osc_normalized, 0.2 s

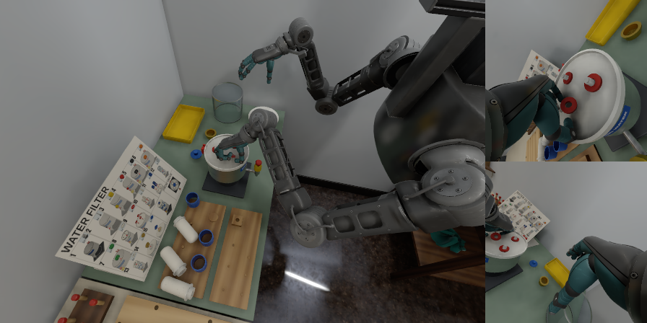R 509 -244 1114, 24 9 -97, 91 33 25, 96, tips 15 -12 123, 21 106 124, 4 106 125, -13 107 122. L 549 60 947, -1 38 -93, -100 2 1, 23, tips 17 -21 106, 17 -74 107, 7 -43 74, -10 -40 66. Base. Camera 434 517 1638, 8 -56 -82, -98 -19 3

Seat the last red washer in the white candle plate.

[0.000, 0.000, 0.000, 0.000, 0.000, 0.000, -1.00, 0.000, 0.000, 0.000, 0.000, 0.000, 0.000, 0.000, 0.000, 0.000, 0.000, 0.000, 0.000, 0.000, 0.000, 0.000, 0.000, 0.000, 0.000, 0.40, 0.001, -0.019, 0.003, 0.001, -0.022, -0.006, 0.000, 0.000, 0.000, 0.000, 0.000, 0.000, 0.000, 0.000, 0.000]
